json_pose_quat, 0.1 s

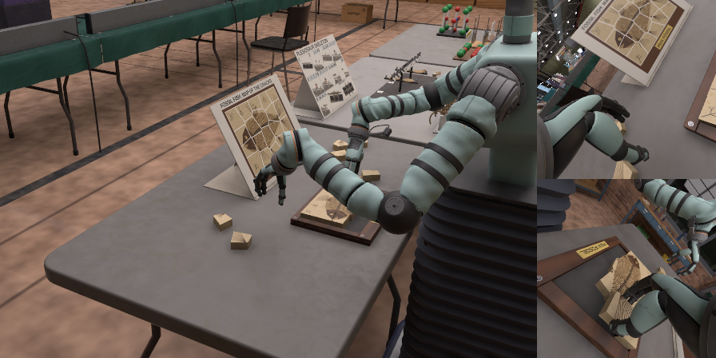R 404 1 60, -1 1 -100, 1 100 1, 35, tips 12 16 104, 17 63 106, 3 63 105. L 521 304 103, 0 0 -100, -94 34 -1, 56, tips 13 -5 105, 18 -73 105, 3 -74 106. Base. Camera -55 1443 771, 41 -80 -44, -88 -47 2
{"right": {"position": [0.404, 0.001, 0.060], "rotation": [0.003, -0.003, -1.000, -0.003], "gripper": 0.035, "thumb": [0.012, 0.016, 0.104], "index": [0.017, 0.063, 0.106], "middle": [0.003, 0.063, 0.105]}, "left": {"position": [0.521, 0.304, 0.103], "rotation": [0.001, -0.574, 0.819, -0.002], "gripper": 0.056, "thumb": [0.013, -0.005, 0.105], "index": [0.018, -0.073, 0.105], "middle": [0.003, -0.074, 0.106]}, "base": [0.000, 0.000, 0.000]}

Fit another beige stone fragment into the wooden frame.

{"right": {"position": [0.405, 0.002, 0.052], "gripper": 0.020, "thumb": [0.014, 0.033, 0.101], "index": [0.017, 0.051, 0.103], "middle": [0.003, 0.058, 0.104]}, "left": {"position": [0.521, 0.303, 0.103], "thumb": [0.013, -0.004, 0.105]}}
